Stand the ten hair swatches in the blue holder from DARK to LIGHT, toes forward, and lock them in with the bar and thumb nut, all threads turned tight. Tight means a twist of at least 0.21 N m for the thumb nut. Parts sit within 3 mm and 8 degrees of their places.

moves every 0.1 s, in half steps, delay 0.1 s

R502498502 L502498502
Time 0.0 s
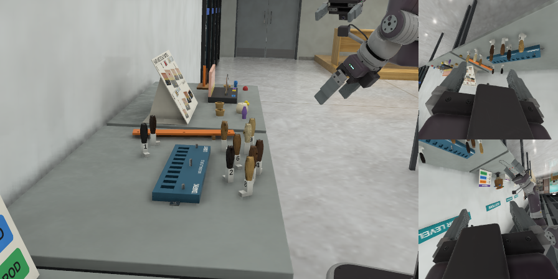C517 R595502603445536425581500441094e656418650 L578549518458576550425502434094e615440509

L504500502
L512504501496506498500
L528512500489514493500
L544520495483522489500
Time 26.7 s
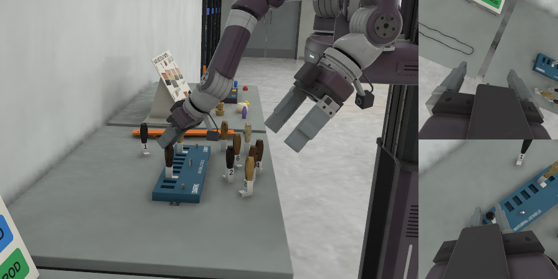C517 R472581531443575532549500587046e536481539 L533549425440579489481499598094e572435444

R483434567500472500500
R477460588500472500500
R475486599500472500500
R475504599500472500500
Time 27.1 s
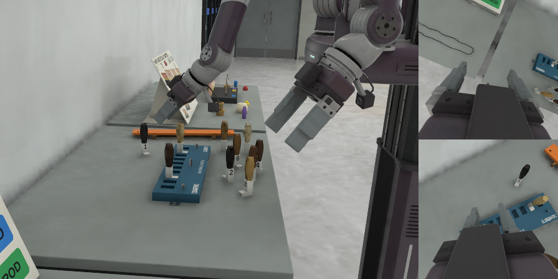C517 R467572548437575519530500595046e531467553 L533549425440579489481499598094e572435444

R476518596500472500500
R476522596500470500500
R478524596500470500500
R478524594500470500500
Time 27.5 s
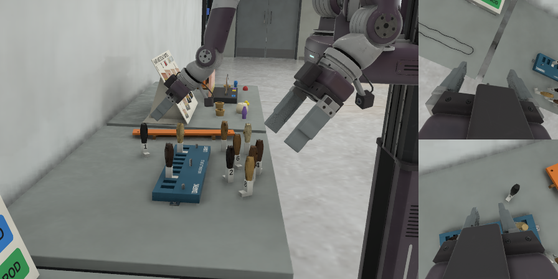C517 R462577569435575506509500600046e526469573 L533549425440579489481499598094e572435444

R478522592498470500500
R479520588498470500500
R483516571500470500500
R489512549500472500500
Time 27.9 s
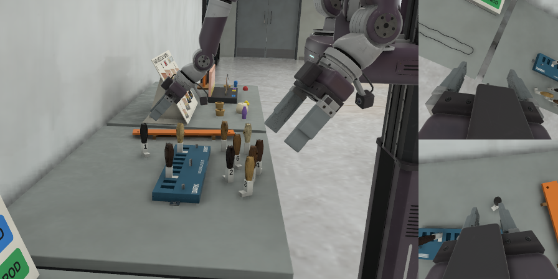C517 R457581587435576491487500599046e523474592 L533549425440579489481499598094e572435444

R495504525500482502500
hold
hold
hold
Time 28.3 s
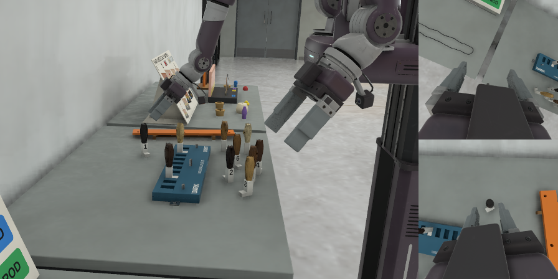C517 R456582590436575487479500598046e523476596 L533549425440579489481499598094e572435444

hold
hold
hold
R486522501
R471544500
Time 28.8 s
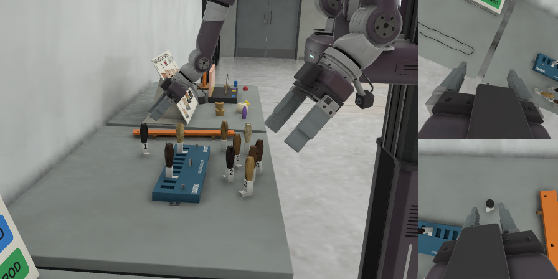C517 R454586590436575487479500598046e522478596 L533549425440579489481499598094e572435444

R465550501
R469542500500502500500
R477530498
R485520499
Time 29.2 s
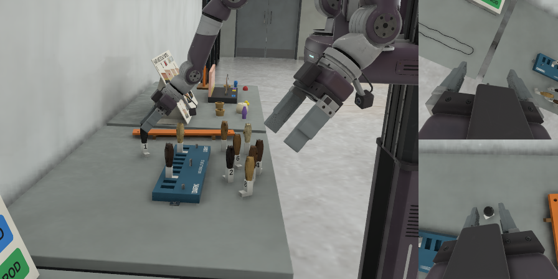C517 R448594589436576487480500598046e519489595 L533549425440579489481499598094e572435444

R492508500
hold
hold
R502498502498500500466
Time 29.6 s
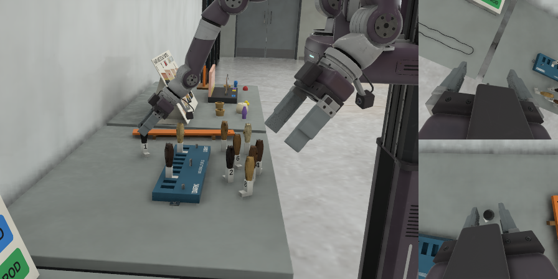C517 R447595589436576487480500598046e519491595 L533549425440579489481499598094e572435444

hold
hold
hold
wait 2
R503466495500494500500
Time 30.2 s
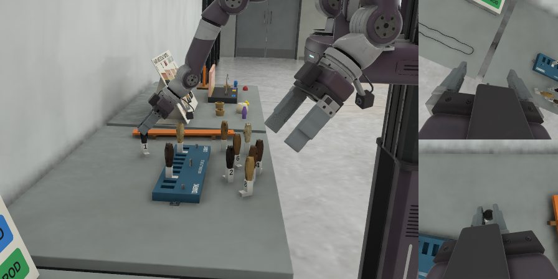C517 R447595589436575487480500598022e519491595 L533549425440579489481499598094e572435444

R507436482500486500500
R517422454500480500500
R526426426500474500500
R530434406500470500500
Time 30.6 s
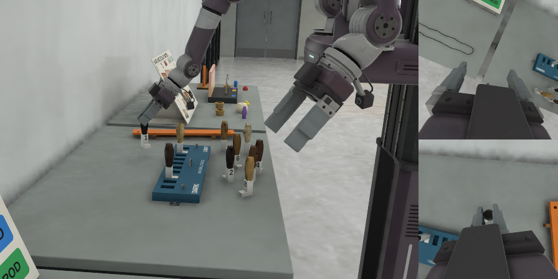C517 R449582582437575480470500595022e520477592 L533549425440579489481499598094e572435444

R533442400498468498500
R535448397498470498500
R535450397498470498500
R536452395498468500500
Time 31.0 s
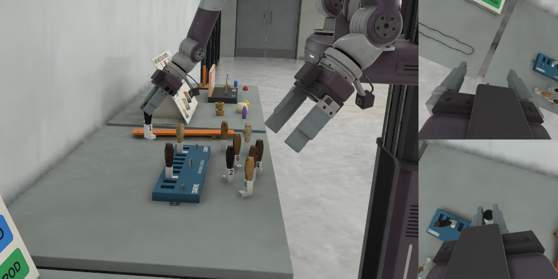C517 R456569558444576466448500585022e523465583 L533549425440579489481499598094e572435444

R536456395498468500500
R538462393498470500500
R538468393498470498500
R541482390500470498500
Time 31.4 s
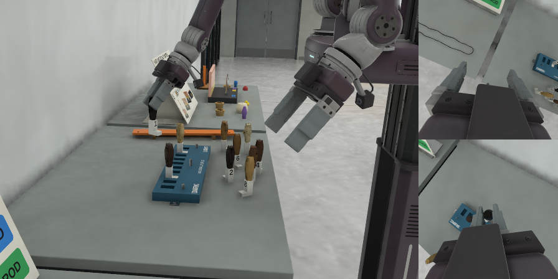C517 R462562539451575456433500574022e526459572 L533549425440579489481499598094e572435444

R539500390500470500500
R537530401498470500500
R532556416498468500500
R525582442498470500500
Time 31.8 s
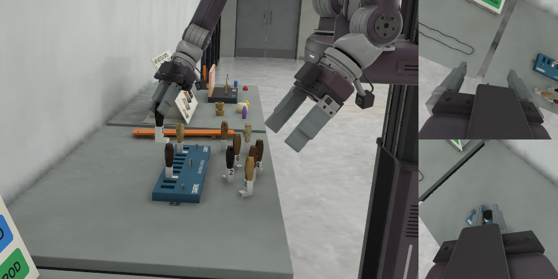C517 R470565516462576447418500558022e526466562 L533549425440579489481499598094e572435444

R518594466498472500500
R511582486498480500500
R507558496498488500500
R504530501
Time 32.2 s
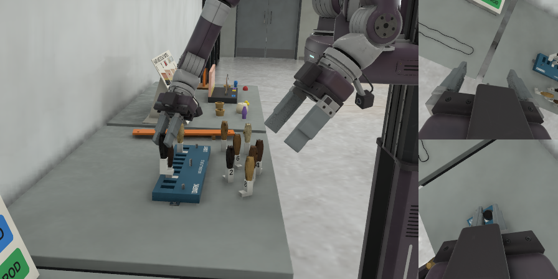C517 R472583509473575440409500542022e523482560 L533549425440579489481499598094e572435444

R503510504500498500500
hold
R502498502
hold
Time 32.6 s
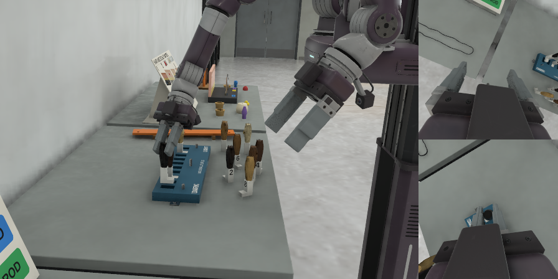C517 R473586509474575440409501541022e522484560 L533549425440579489481499598094e572435444

hold
hold
R502504500500498500500
R502512498
R504516499
